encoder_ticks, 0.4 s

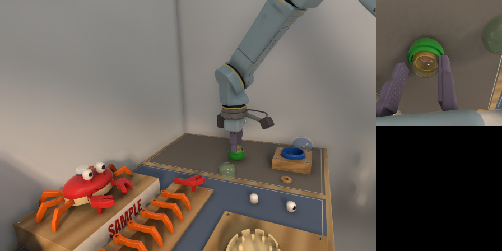R joints 20 35 -7 100 -8 53 -43, 534 -213 41, 0 0 -100, 0 100 0, 42. Torso joints 396. Camera 347 394 303, 45 -84 -29, -89 -46 -6
2271,2450,1972,3187,1953,2646,1562,42,396

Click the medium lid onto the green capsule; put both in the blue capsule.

2242,2411,1969,3201,1939,2676,1582,63,396
